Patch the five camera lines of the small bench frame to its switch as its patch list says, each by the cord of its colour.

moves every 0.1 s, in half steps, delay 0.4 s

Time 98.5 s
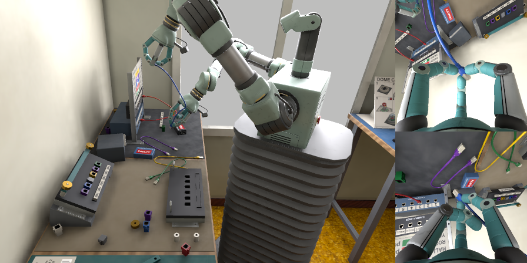C529 R481641524441578480471457415015t500527600i508505647m491505647e550572593 L462571503455590499505502400014t500516632i513493631m487493631e505520435

R503426530550482493500 L518574496523498469500
R503426530550484493500 L520574498523498469500
R503426528550484493500 L520576498523496469500
R503426526550484493500 L520576500523496469500
R503426524552484493500 L520576502523496469500
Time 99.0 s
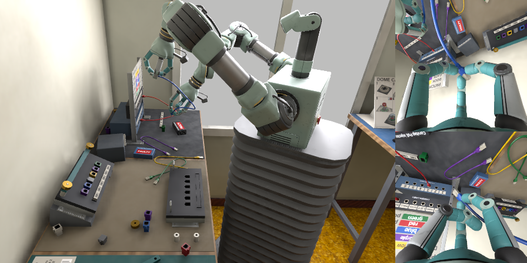C529 R481628530445584499480486403015t500528600i508505647m491505647e551552584 L464583502470595509509512401014t500516632i513493631m487493631e499526429

R503426524552484491500 L520576504523496469500
R503426522552484493500 L520576506523496469500
R504426520550482493500 L520576508523496469500
R504426518550482493500 L520578510525496469500
R504426516550482493500 L520578512523496469500
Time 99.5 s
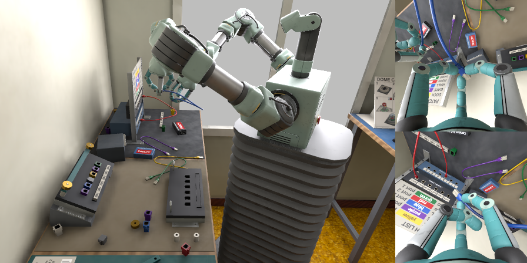C529 R481615536448583521491519402015t500527600i508505647m491505647e553537573 L468598503489597524515525404014t500516632i513493631m487493631e491538421

R504428514550484493500 L518578516523496469500e474578481
R504428512550484493500 L518578520523496469500
R506428510550484493500 L519578524523496469500
R504428506552484493500 L519578526523496469500
R504428504552484493500 L519576528523496471500
